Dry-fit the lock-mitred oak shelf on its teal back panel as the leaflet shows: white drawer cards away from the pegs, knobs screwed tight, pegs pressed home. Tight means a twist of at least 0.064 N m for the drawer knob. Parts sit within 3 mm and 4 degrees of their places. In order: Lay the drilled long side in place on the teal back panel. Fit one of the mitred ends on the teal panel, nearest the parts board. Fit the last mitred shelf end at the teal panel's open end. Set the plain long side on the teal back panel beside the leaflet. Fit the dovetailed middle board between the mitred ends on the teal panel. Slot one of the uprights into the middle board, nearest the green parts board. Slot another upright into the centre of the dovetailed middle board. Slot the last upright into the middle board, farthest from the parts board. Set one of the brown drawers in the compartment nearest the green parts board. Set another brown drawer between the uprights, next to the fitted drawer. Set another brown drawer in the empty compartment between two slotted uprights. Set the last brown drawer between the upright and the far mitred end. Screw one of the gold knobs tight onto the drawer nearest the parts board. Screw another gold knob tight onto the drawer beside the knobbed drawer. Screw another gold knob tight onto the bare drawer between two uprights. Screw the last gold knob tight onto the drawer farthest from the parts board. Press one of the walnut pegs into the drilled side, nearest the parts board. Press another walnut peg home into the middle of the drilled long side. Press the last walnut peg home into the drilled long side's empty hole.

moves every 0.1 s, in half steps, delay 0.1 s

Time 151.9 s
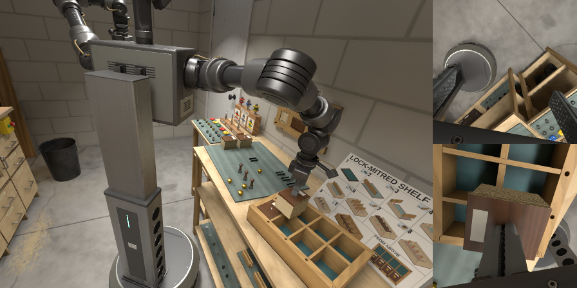C527 R585617390500600500445500416004e542512363 L363537575500600500557500582110e321467530

R488530460e504480507
R494528480e513492508
hold
R499504498
hold
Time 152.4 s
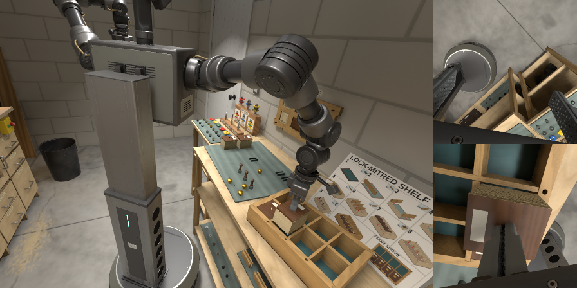C527 R582622380500600500446500416004e542508364 L363537575500600500557500582110e321467530

hold
hold
hold
R501498502
hold
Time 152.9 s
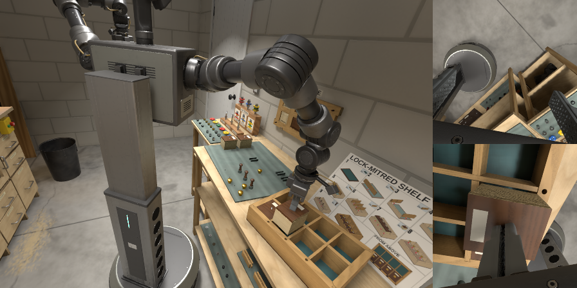C527 R582622380500600500446500416004e542508364 L363537575500600500557500582110e321467530

R501498502
hold
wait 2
R500502500
R500506500e508496504
R499510498e513494508
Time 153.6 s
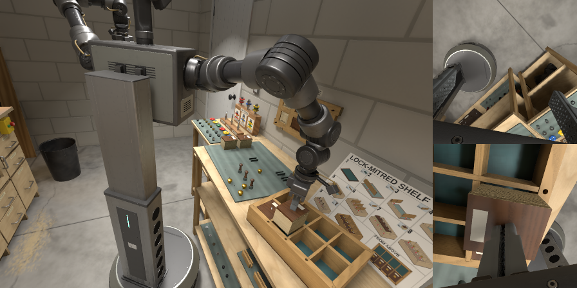C527 R582622380500600500446500416004e542508364 L363537575500600500557500582110e321467530

R499510498e517494511
R500512500e512498507
R500510500
R500510500
hold
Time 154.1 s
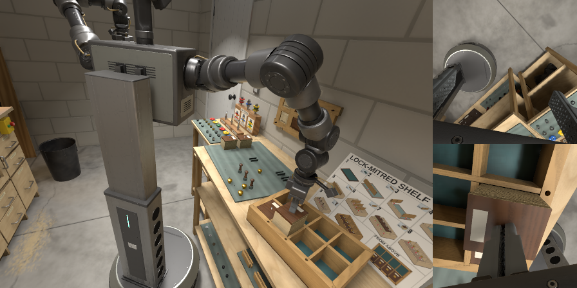C527 R582625380500600500446500416004e545507366 L363537575500600500557500582110e321467530

hold
hold
R500516500
R500534500
R500548500
R502552499
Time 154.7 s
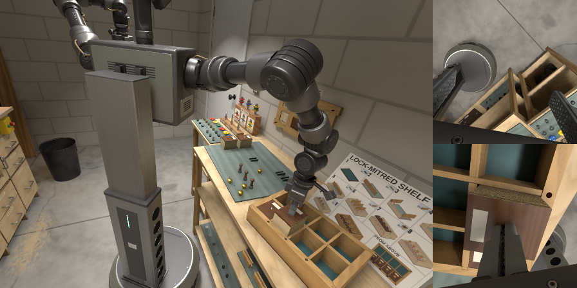C527 R582629380500600500446500416004e546510366 L363537576500600500557500582110e321467530

R502548499
R500540500
R498530501
R498522501
R498512501
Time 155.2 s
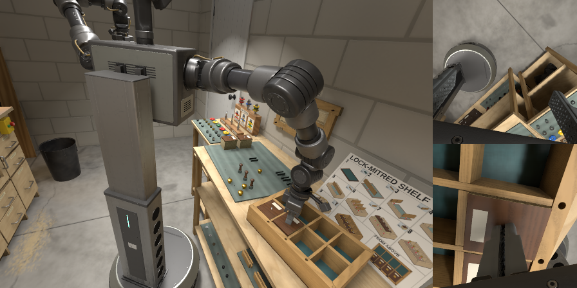C527 R582640380500600500446500416004e549519366 L364537575500600500557500582110e321467530

hold
hold
R500502500499500498514
hold
hold
hold
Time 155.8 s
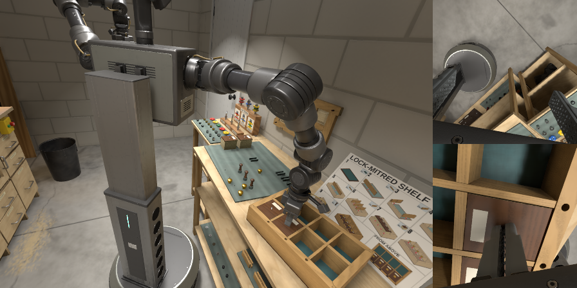C527 R582642380501600500446500416010e549521366 L363537576500600500557500582110e321467530

R500496500
R501480502
R502460506
R506454527498502501500
R510458555498506501500e516476513
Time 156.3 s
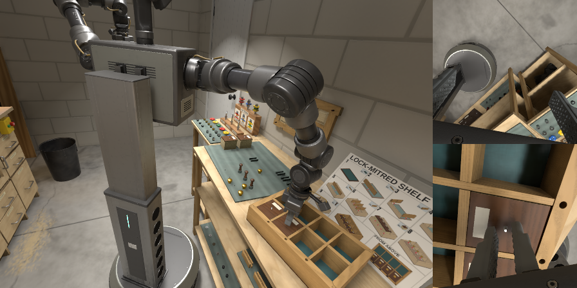C527 R582638380501600500446500416018e549518366 L364537575500600500557500582110e321467530

R516472585500508500500
R517484602500510500500
R517496613501512502500
R518500618501512502500
R514500623500512500500e566524552
